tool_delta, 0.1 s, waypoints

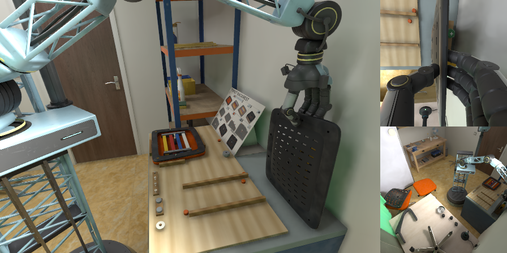R 341 255 558, 12 99 8, 97 -13 20, 4, tips 0 -17 175, 30 10 176, 0 10 176, -30 10 176. Base. Camera 588, -2 43 90, 100 5 0

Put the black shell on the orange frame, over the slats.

R501498485500500500496t500529484i500488495m500491497r500486495 B501500500
